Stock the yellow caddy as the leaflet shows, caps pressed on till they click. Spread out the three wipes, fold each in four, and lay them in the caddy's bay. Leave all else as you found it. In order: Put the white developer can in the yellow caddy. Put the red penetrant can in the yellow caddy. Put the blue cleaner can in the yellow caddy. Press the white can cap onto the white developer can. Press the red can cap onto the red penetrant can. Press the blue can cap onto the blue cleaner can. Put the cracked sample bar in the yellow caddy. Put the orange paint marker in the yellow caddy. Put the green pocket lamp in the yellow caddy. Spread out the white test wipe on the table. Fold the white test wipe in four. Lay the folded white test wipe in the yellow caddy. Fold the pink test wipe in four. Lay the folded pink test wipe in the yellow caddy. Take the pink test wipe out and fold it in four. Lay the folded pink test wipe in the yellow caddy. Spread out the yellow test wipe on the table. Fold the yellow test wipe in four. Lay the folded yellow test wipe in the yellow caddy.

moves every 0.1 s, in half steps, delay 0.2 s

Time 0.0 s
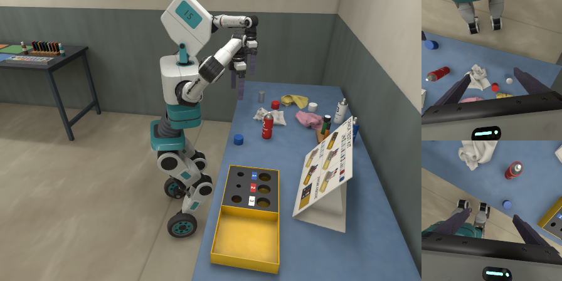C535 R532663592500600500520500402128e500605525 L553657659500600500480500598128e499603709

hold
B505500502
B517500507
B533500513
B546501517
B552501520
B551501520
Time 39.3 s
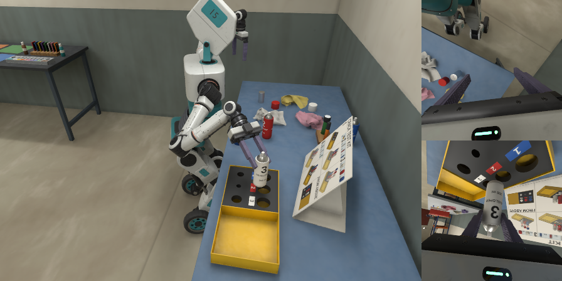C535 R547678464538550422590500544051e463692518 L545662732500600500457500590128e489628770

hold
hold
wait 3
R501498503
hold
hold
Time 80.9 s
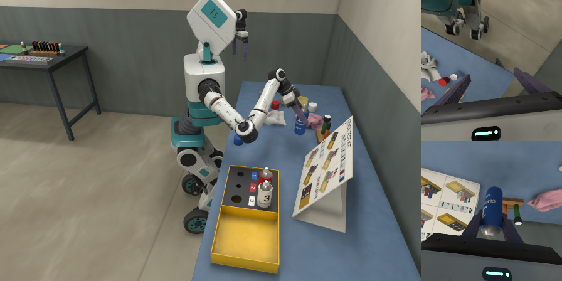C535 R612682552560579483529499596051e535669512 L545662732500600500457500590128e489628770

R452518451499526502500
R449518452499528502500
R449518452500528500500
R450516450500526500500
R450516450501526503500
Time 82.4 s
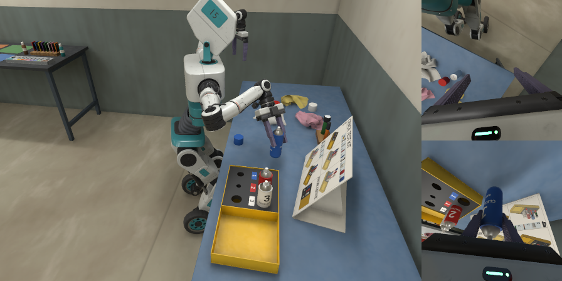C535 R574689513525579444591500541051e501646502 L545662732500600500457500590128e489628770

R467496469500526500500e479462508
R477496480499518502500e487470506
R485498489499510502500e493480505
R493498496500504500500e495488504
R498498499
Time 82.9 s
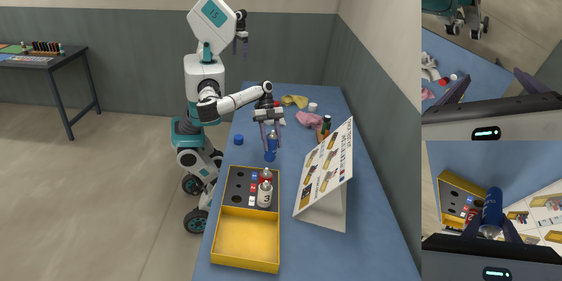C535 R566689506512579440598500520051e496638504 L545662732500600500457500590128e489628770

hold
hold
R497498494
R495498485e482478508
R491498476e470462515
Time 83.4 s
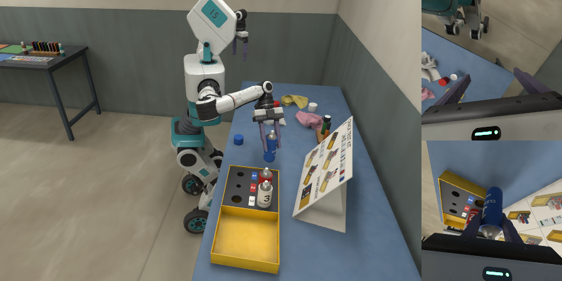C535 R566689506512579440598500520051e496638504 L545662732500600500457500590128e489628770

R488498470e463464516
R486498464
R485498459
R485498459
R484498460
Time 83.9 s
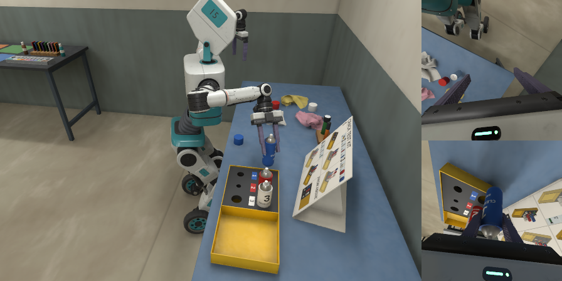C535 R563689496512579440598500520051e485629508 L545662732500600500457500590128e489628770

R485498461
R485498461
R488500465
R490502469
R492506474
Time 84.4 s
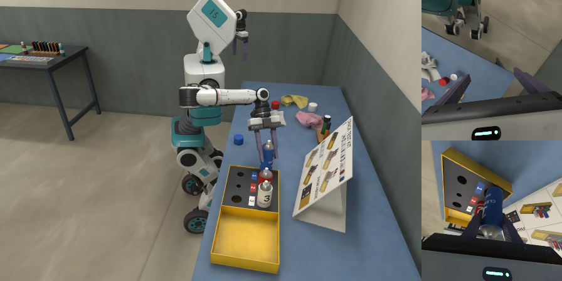C535 R559689486512579440598500520051e477627511 L545662732500600500457500590128e489628770

R495508481
R496508486
R498508492
R499508497
R500508500
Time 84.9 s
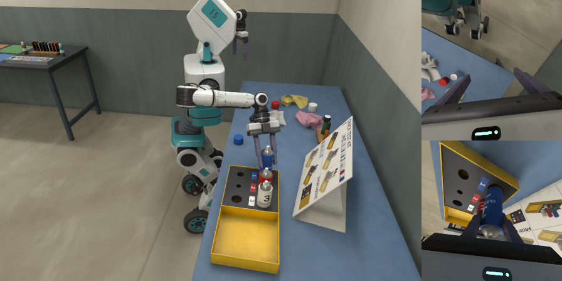C535 R558691481512579440598500520051e476627512 L545662732500600500457500590128e489628770

R500510500
R500510500
R501510503
R499510502
R500510500
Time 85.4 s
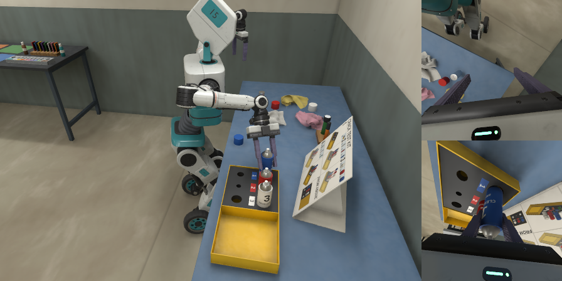C535 R558694481512579440598500520051e476627511 L545662732500600500457500590128e489628770

R500508500
R500504500
hold
R500500500
hold
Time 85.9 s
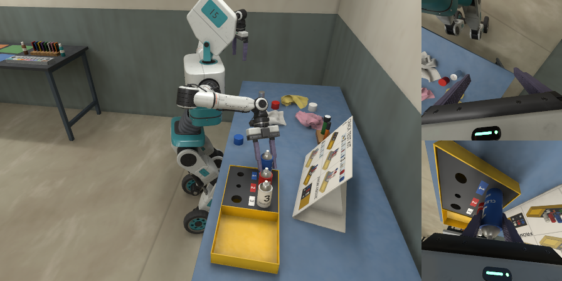C535 R558696481512579440598500520051e476627511 L545662732500600500457500590128e489628770

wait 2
R500500500
R500504500
R500508500
R500512500
R500516500
R500516500
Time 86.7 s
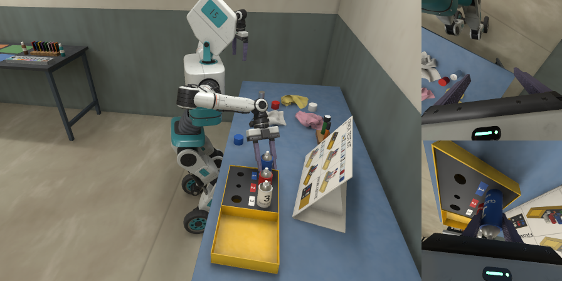C535 R558698481512579440598500520051e477628511 L545662732500600500457500590128e489628770

R500514500
R497514501
R497514501
R500512500
R500508500
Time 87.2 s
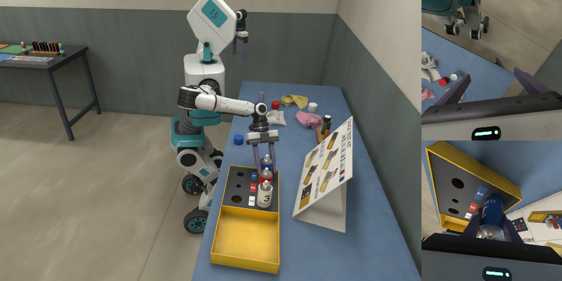C535 R558702481512579440598500520051e478628510 L545662732500600500457500590128e489628770

R500504500
hold
hold
R500502500500500500519
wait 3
R500500500
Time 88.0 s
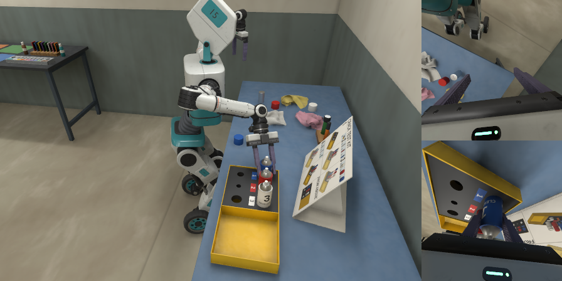C535 R558704481512579440598500520055e478629510 L545662732500600500457500590128e489628770

hold
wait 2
R500494504
R498488511
R495480516
R495472520
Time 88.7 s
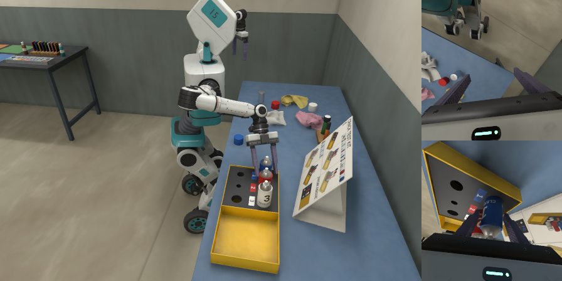C535 R558703481512579440598500520070e478628510 L545662732500600500457500590128e489628770

R496466523
R497466526
R496466527
R494466526
R496466527
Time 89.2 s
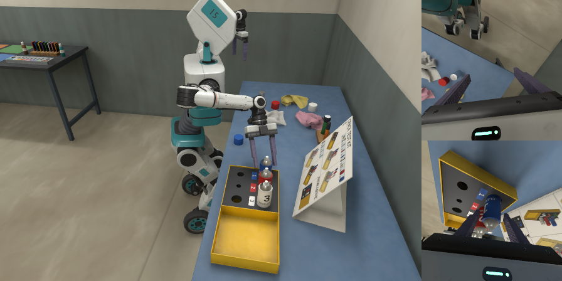C535 R556695488512579440598500520070e476627511 L545662732500600500457500590128e489628770

R500468528500498500500
R510476534500490500500
R518482541500482500500
R527488546500474500500
R534494550500468500500
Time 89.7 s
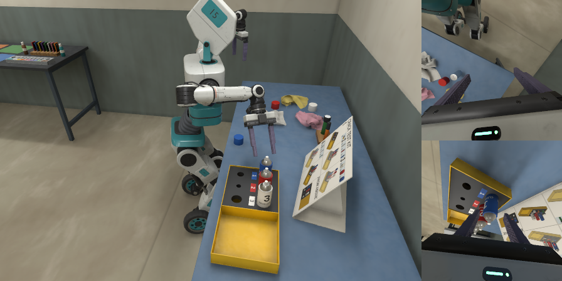C535 R557686496516579440597500525070e476626512 L545662732500600500457500590128e489628770

R537498552500466500500
R537496552500466500500
R537496552502466501500
R536496553502466501500
R536496553501466498500
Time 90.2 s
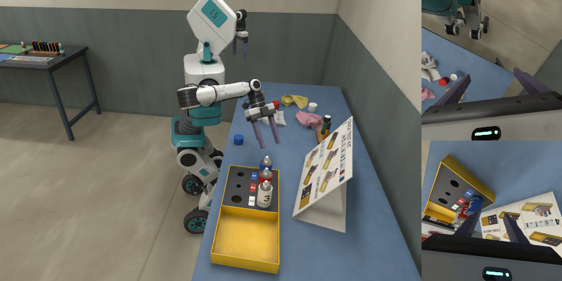C535 R566685510532579447585500553070e479629510 L545662732500600500457500590128e489628770

R535496551501468498500
R535496551500468500500
R535498555500466500500
R536498558500468500500
R536498561500470500503e547530483
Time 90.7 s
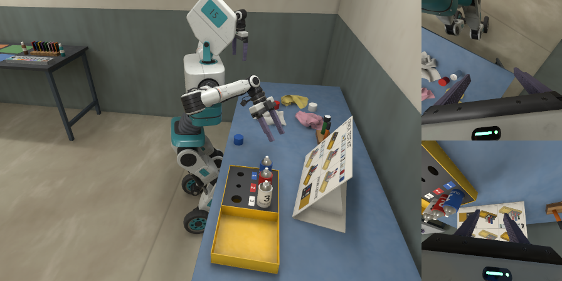C535 R575683523546579459567500575070e483632507 L545662732500600500457500590128e489628770

R540502563502474501500
R542504564501478498505
R533504554501484498500
R523502539500490500500e589592494
R520502530500492500500e604628505
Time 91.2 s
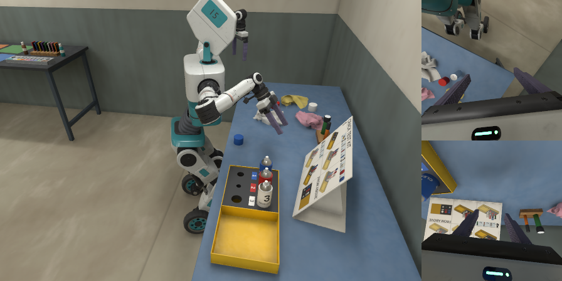C535 R586684542556579473543500590075e503645503 L545662732500600500457500590128e489628770

R518504529500494500500
R523502539500490500500e586574532
R534504557500486500503e578538534
R539504569498482499505e573520533
R540504570498482499500e563508530
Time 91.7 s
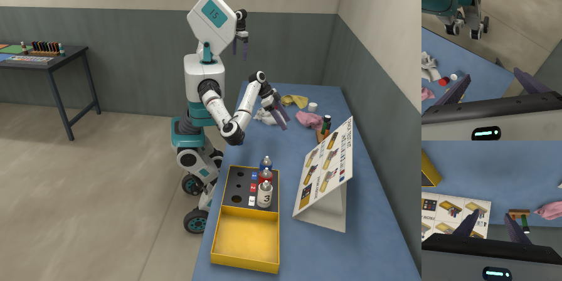C535 R592684552557579479535500594075e528670508 L545662732500600500457500590128e489628770

R539504569500482500500e555498530
R539506572501482498500e547492527
R541506573501482498504e544484528
R542506571503480499500e538482527
R540504570503480499500e539490532
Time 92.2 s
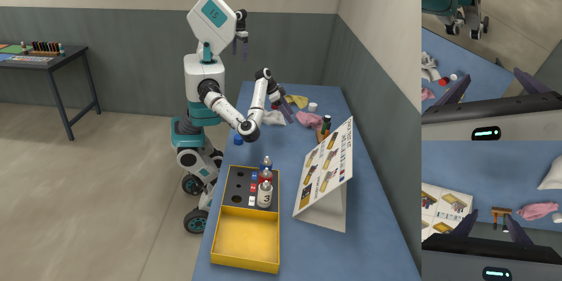C535 R603686572560579488518500598084e544669518 L545662732500600500457500590128e489627770

R540504570501480498500e540498535
R539506572501480498505
R538506571500482500500
R538506566500484500500
R535508562501486498500
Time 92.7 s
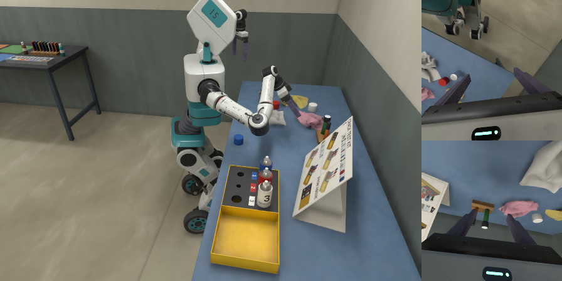C535 R614687591561579500500500600089e556668528 L545662732500600500457500590128e489628770

R531508558503490499500
R527510553502494501500
R526510550500496500500
R526510547500496500500
R524510546500494500500
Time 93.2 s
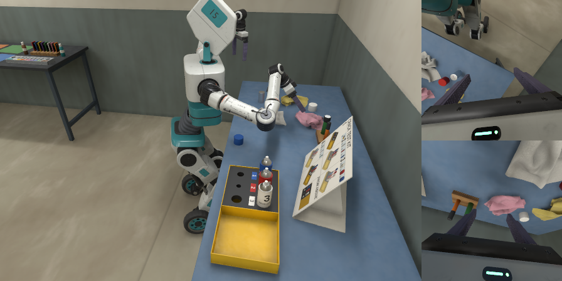C535 R623690607560580506490500600089e564670540 L545662732500600500457500590128e489628770

R526512547500494500500
R527512548500496500500
R525512549500496500500
R525512549500496500500
R526510547502496501500
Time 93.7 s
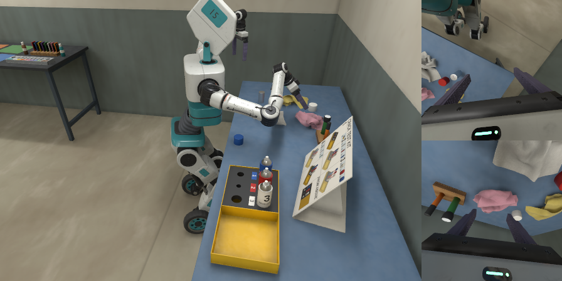C535 R630693621559580508486500599089e569670552 L545662732500600500457500590128e489628770

R526510547502496501500
R526512550500494500500
R526512550
R526510550500496500500
R526510547500494500500
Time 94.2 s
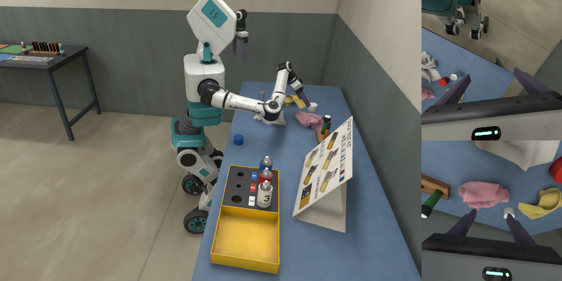C535 R637696634558581510482500598089e573670564 L545662732500600500457500590128e489628770

R524510546
R524512546502496501500
R526512547502496501500
R527510546500496500500
R521508543500496500500
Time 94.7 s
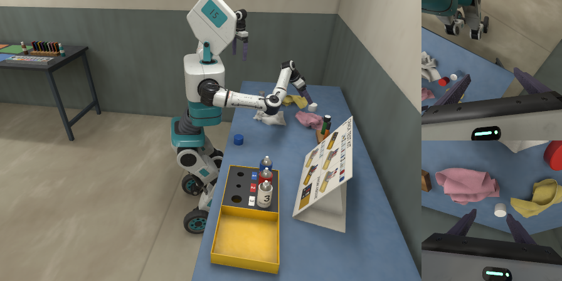C535 R644700648556582513478500598089e575668577 L545662732500600500457500590128e489628770

R516506532500496500500
R511504520
R506502510
hold
hold
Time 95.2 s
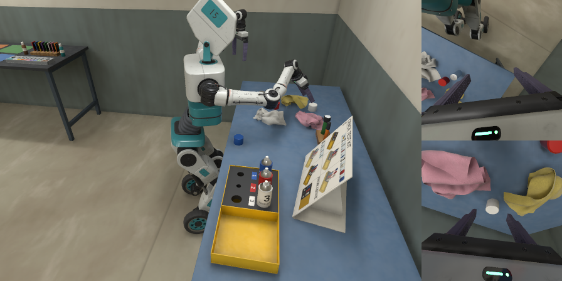C535 R649702656555582514476500597089e575667585 L545662732500600500457500590128e489628770

hold
R503504499
R504508500
R507514504
R510518503500500500497
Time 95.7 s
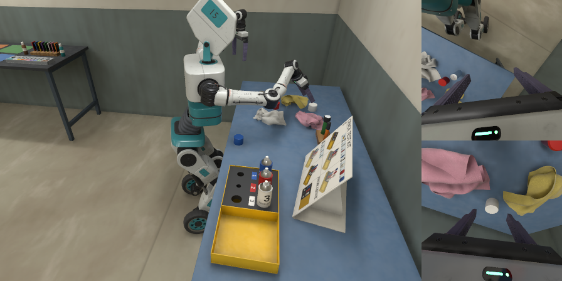C535 R650702657556582514476500597089e575667585 L545662732500600500457500590128e489628770

R511522504
R511524504
R511524504
R514524504
R513522505
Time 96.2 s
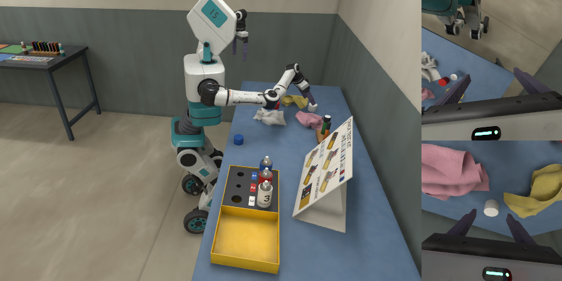C535 R653708658555582514476500597086e574669588 L545662732500600500457500590128e489628770

R513522505500500500497
R511522504
R512520503501500498497
R512518503
R512518503500500500497
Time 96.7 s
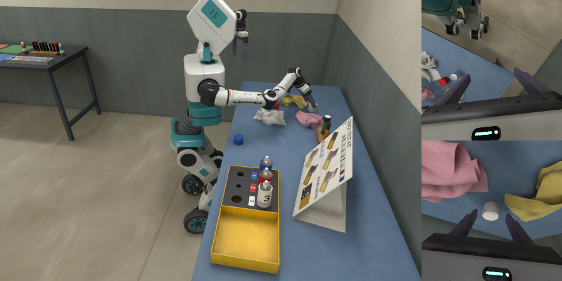C535 R656714659556582514476500597080e573671591 L545662732500600500457500590128e489628770

R511518504
R510516503
R511514502
R510512503
R505508503
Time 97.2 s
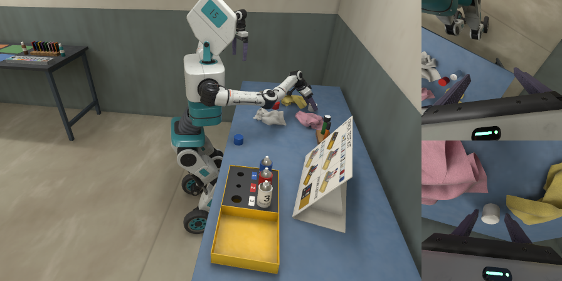C535 R659719660555582514476500597077e573672594 L545662732500600500457500590128e489628770

R503506499500500500497
hold
hold
hold
hold
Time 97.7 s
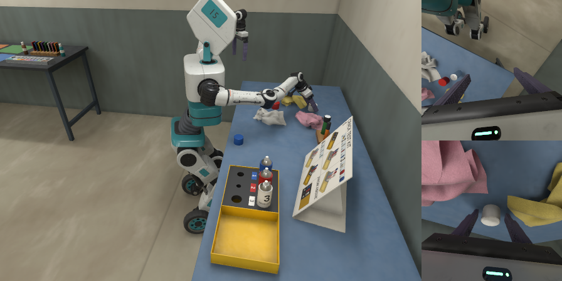C535 R660721660555582514476500597074e572672595 L545662732500600500457500590128e489628770

hold
R500500500500500500460
R500500500500500500460
R500500500500500500460
R500500500500500500490
R500500500500500500490
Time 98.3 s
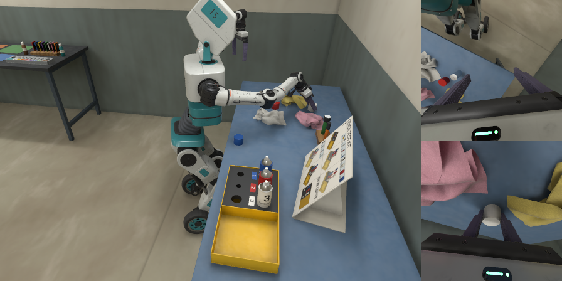C535 R660721660555582514476500597046e572672595 L545662732500600500457500590128e489628770

R500500500500500500490
R500500500500500500490
hold
hold
hold
hold
R500500500500500500508
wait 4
R502500501500500500508
hold
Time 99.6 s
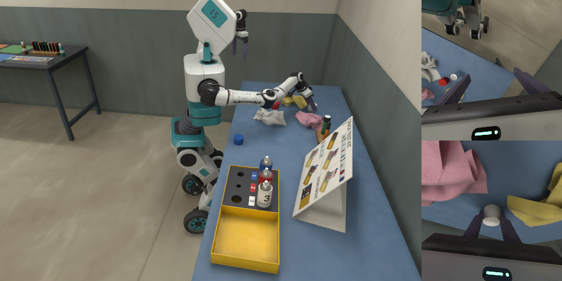C535 R660721660555582514476500597047e572672595 L545662732500600500457500590128e489628770

hold
R499500502500500500508
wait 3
R497500501
hold
R500500500
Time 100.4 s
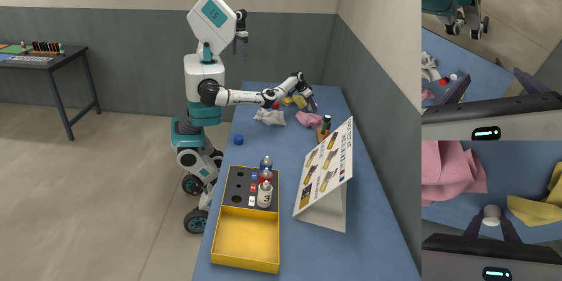C535 R660720660555582514476500597048e572672595 L545662732500600500457500590128e489628770

hold
R500498500
R498494499
R497486498
R494476499
R492470498
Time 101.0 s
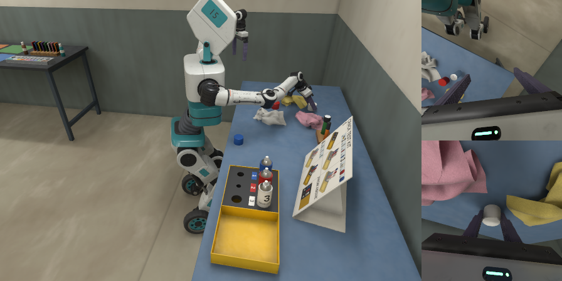C535 R660719660556582514476500597048e573671595 L545662732500600500457500590128e489628770

R490466497
R490462497
R490460494
R486464487
R478470474500502500500
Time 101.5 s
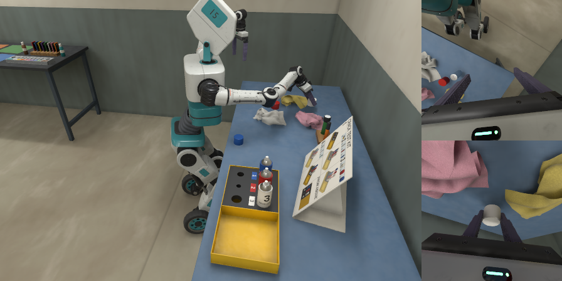C535 R657709659556582514476500597048e574668592 L545662732500600500457500590128e489628770

R472472461500504500500
R468476447500504500500
R464478439500506500500
R462482434499506502500
R461482431499506502500
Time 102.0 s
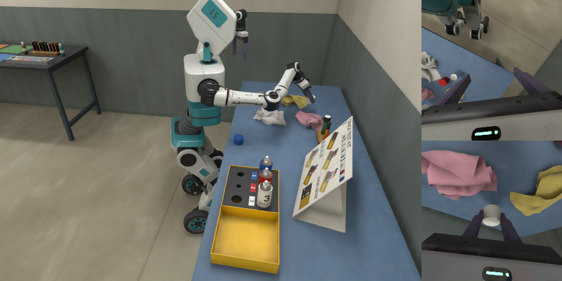C535 R649701647557581512479500598048e575668577 L545662732500600500457500590128e489628770

R461482431499506502500
R460480433499506502500
R462480434499506502500
R462480434500508500500e484504444
R460482433500506500500e481504445
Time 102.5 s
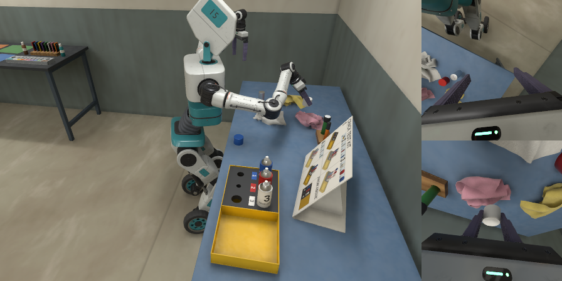C535 R640696631558581509484500599048e573669562 L545662732500600500457500590128e489628770

R460482433499506502500e478504446
R463480432499506502500e477498447
R463482432499508502500
R461482431500508500500
R461484431502508501500
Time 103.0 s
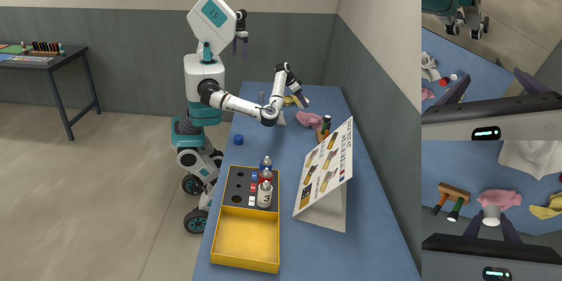C535 R628690610559581506490500600048e566669543 L545663732500600500457500590128e489628770

R462488429501510503500
R465490429499512502500
R465492429499514502500
R465492429499514502500
R464494426499514502500
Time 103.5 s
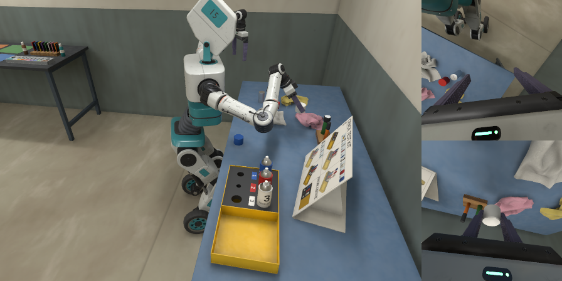C535 R618686591559581500500499600048e556668528 L545662732500600500457500590128e489628770

R464494426499514502500
R465492429500514500500
R465492429500514500500
R463492428499514502500
R463492428499514502500
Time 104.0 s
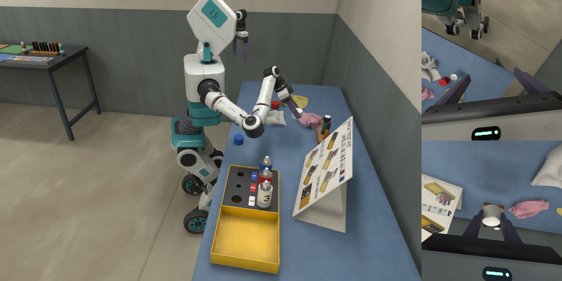C535 R608684571559581493513499599048e541665515 L545662732500600500457500590128e489628770

R463492428500514500500
R463492428500514500500
R463492428499514502500
R465492429499514502500
R465492429500514500500
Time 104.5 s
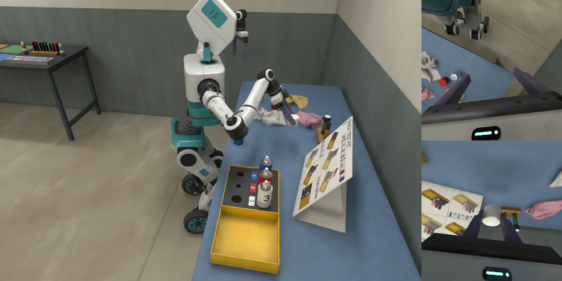C535 R598682551557581485526500596048e521659505 L545662732500600500457500590128e489628770

R462492429500516500500
R460490433500518500500
R460490437499520502500
R461490440501524503500
R459490439502526501500e450488503
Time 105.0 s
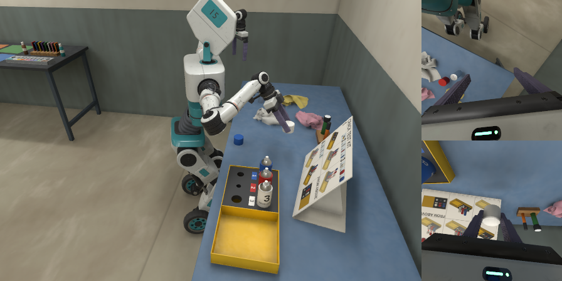C535 R588680532554581476541500591048e498651502 L545662732500600500457500590128e489628770

R458490441500526500500e451492504
R457490443499526502500
R459490444499524502500
R459488444500524500500
R457490443500526500500
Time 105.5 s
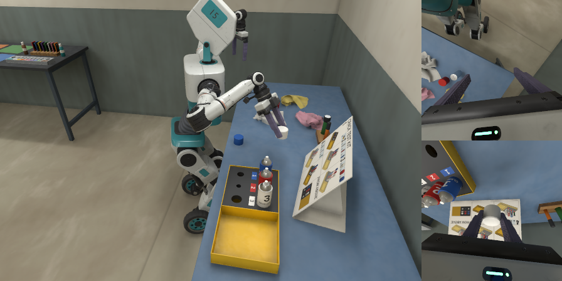C535 R577677516546581464562500579048e485647503 L545662732500600500457500590128e489628770

R457490443499526502500
R457490443499524502500
R458490445501524503500
R461494447502522501500
R466498450500520500500e474500508
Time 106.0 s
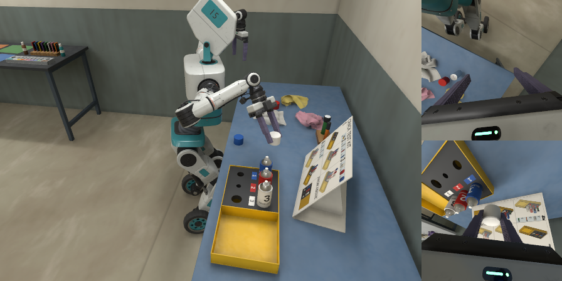C535 R565674500535582455579500562048e474644506 L545662732500600500457500590128e489628770

R471500455498516499500e482502508
R476502458499514502500
R478504459499512502500
R477506461500512500500
R476504458498512499500
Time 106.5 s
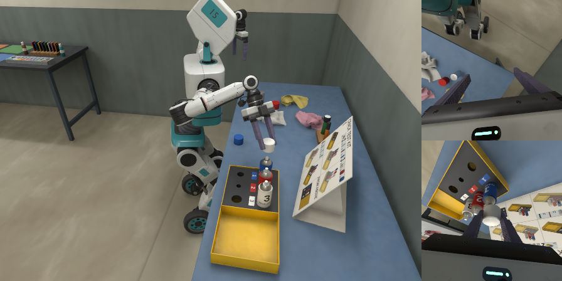C535 R557674487528582450587500549048e469644509 L545662732500600500457500590128e489628770

R478504459498512499500
R477504461500512500500
R477504461500512500500
R478504459500512500500
R479506460500512500500
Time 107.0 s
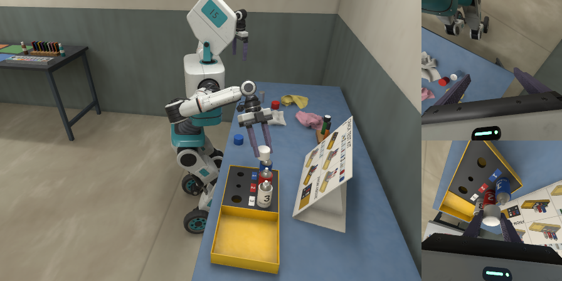C535 R550676476522582447592500539048e464643511 L545662732500600500457500590128e489628770

R479504465500510500500
R481504468497508501500
R487502479497506501500
R494502487500504500500
R497500494
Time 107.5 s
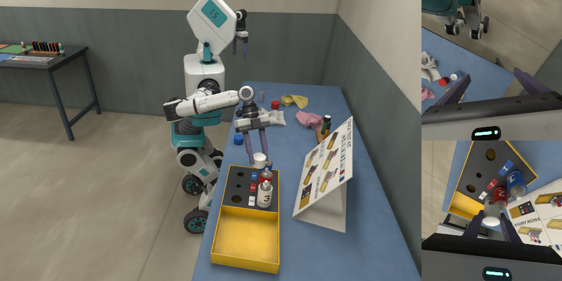C535 R545677467517582445595500531048e462643512 L545662732500600500457500590128e489628770

R498500499
hold
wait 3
R503500499
hold
hold
